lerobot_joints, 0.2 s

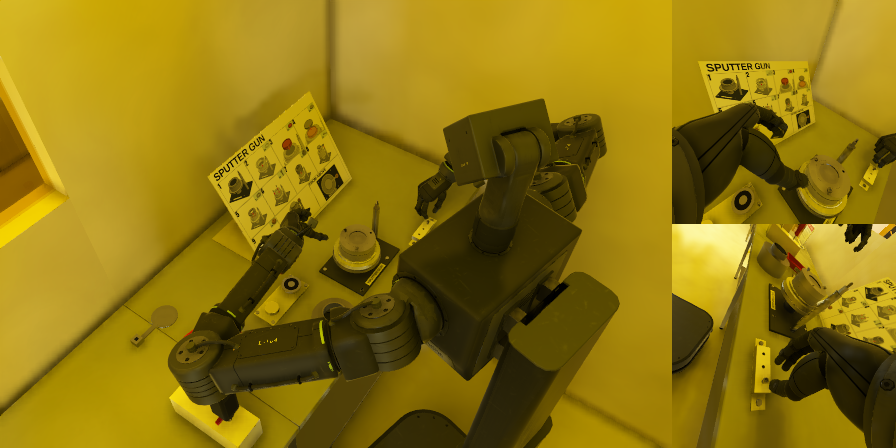R joints 55 75 -87 95 121 -44 -80, 413 -335 66, 0 0 -100, 27 96 0, 20, tips 12 24 104, 20 56 106, 6 56 106, -8 34 55, -18 32 49. L joints 64 54 -83 122 42 -30 95, 468 29 231, -9 -76 -64, -99 12 0, 65, tips 13 -1 105, 20 -78 106, 6 -78 105, -8 -34 56, -18 -33 50. Torso joints 845. Base. Camera -237 588 1249, 50 -44 -75, -66 -75 0
{"right_j1.pos": 54.8, "right_j2.pos": 75.5, "right_j3.pos": -87.2, "right_j4.pos": 94.8, "right_j5.pos": 120.9, "right_j6.pos": -43.7, "right_j7.pos": -79.9, "right_grip.pos": 25, "right_thumb_x.pos": 12.1, "right_thumb_y.pos": 23.5, "right_thumb_z.pos": 104.4, "right_index_x.pos": 20.4, "right_index_y.pos": 56.0, "right_index_z.pos": 105.8, "right_middle_x.pos": 5.8, "right_middle_y.pos": 55.8, "right_middle_z.pos": 105.6, "right_ring_x.pos": -7.9, "right_ring_y.pos": 33.8, "right_ring_z.pos": 55.4, "right_little_x.pos": -18.2, "right_little_y.pos": 32.4, "right_little_z.pos": 49.5, "left_j1.pos": 63.8, "left_j2.pos": 54.1, "left_j3.pos": -83.4, "left_j4.pos": 122.3, "left_j5.pos": 42.0, "left_j6.pos": -30.3, "left_j7.pos": 95.1, "left_grip.pos": 80, "left_thumb_x.pos": 12.5, "left_thumb_y.pos": -0.7, "left_thumb_z.pos": 104.7, "left_index_x.pos": 20.0, "left_index_y.pos": -77.5, "left_index_z.pos": 105.6, "left_middle_x.pos": 5.6, "left_middle_y.pos": -78.2, "left_middle_z.pos": 105.4, "left_ring_x.pos": -8.1, "left_ring_y.pos": -33.8, "left_ring_z.pos": 55.8, "left_little_x.pos": -17.9, "left_little_y.pos": -32.8, "left_little_z.pos": 50.0, "t1.pos": 845.4, "forward.pos": 0.0, "left.pos": 0.0, "turn_left.pos": 0.0}

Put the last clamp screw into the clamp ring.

{"right_j1.pos": 55.4, "right_j2.pos": 73.3, "right_j3.pos": -90.7, "right_j4.pos": 91.6, "right_j5.pos": 123.5, "right_j6.pos": -41.7, "right_j7.pos": -83.4, "right_grip.pos": 24, "right_thumb_x.pos": 12.2, "right_thumb_y.pos": 23.5, "right_thumb_z.pos": 104.4, "right_index_x.pos": 20.4, "right_index_y.pos": 56.0, "right_index_z.pos": 105.8, "right_middle_x.pos": 5.8, "right_middle_y.pos": 55.8, "right_middle_z.pos": 105.5, "right_ring_x.pos": -7.9, "right_ring_y.pos": 33.9, "right_ring_z.pos": 55.5, "right_little_x.pos": -18.1, "right_little_y.pos": 32.4, "right_little_z.pos": 49.5, "left_j1.pos": 63.7, "left_j2.pos": 54.1, "left_j3.pos": -83.5, "left_j4.pos": 122.2, "left_j5.pos": 41.9, "left_j6.pos": -30.2, "left_j7.pos": 95.1, "left_grip.pos": 80, "left_thumb_x.pos": 12.6, "left_thumb_y.pos": -0.8, "left_thumb_z.pos": 104.7, "left_index_x.pos": 20.0, "left_index_y.pos": -77.3, "left_index_z.pos": 105.5, "left_middle_x.pos": 5.7, "left_middle_y.pos": -78.6, "left_middle_z.pos": 105.4, "left_ring_x.pos": -8.1, "left_ring_y.pos": -33.8, "left_ring_z.pos": 55.1, "left_little_x.pos": -17.7, "left_little_y.pos": -32.9, "left_little_z.pos": 50.1, "t1.pos": 846.5, "forward.pos": 0.1, "left.pos": -0.1, "turn_left.pos": 0.0}
